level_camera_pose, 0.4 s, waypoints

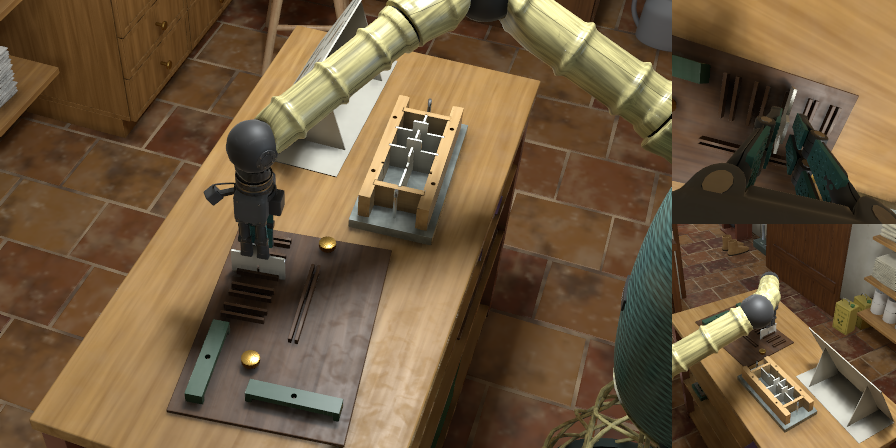R -115 1322 1237, -1 100 0, 21 0 98, 18. Camera 1415, 1 72 70, 100 -2 0
R471831559499600500521500598018

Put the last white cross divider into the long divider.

R471832559499600500521500598018
